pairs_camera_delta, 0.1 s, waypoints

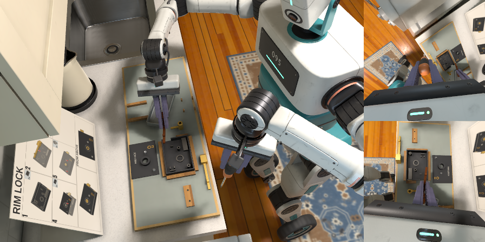R -60 10 1137, 9 85 52, -100 6 6, 7. L 123 109 848, -6 50 86, -96 -27 9, 28. Base. Camera 1932, -9 -57 -82

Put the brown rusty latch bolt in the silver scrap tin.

R: position x=-5 y=-23 z=+17 rotation rx=+0.6 ry=+1.7 rz=+2.2 grip=-7 | L: position x=+0 y=+0 z=-1 rotation rx=-0.4 ry=-0.2 rz=-0.5 grip=-28 | base forward=+0 left=+0 turn_left=+0.0
